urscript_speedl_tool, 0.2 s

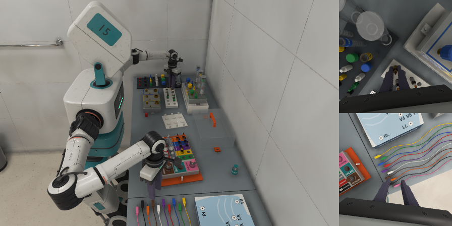R -40 826 632, 0 100 0, -45 0 -89, 39. L 38 950 1694, 0 100 0, 77 0 -64, 15. Base. Camera 994, 1 58 82, 100 -2 0

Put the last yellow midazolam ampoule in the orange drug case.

speedl(in_tool([0.000, 0.000, 0.000, 0.00, 0.00, 0.00]), a=5) # right
rq_move(178) # right
speedl(in_tool([-0.003, 0.004, -0.035, 0.00, 0.00, 0.00]), a=5) # left
rq_move(231) # left
set_base([0.000, 0.000, 0.00])
